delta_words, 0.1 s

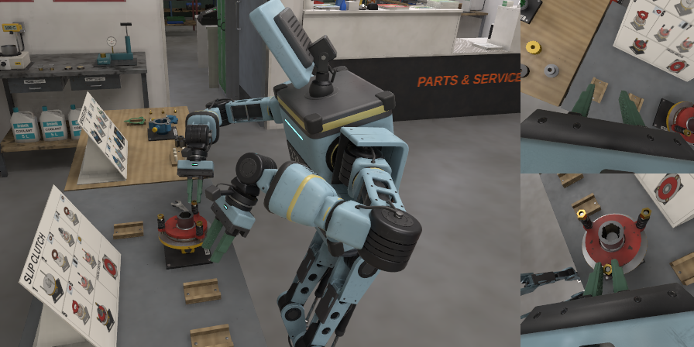R -193 705 1241, -1 81 -59, -100 0 1, 16. L -95 601 829, -46 86 -22, -44 0 90, 45. Base. Camera 855, 1 44 90, 100 -2 0

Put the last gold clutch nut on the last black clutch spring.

R right 1 down 1 open 13 L right 0 B500500500
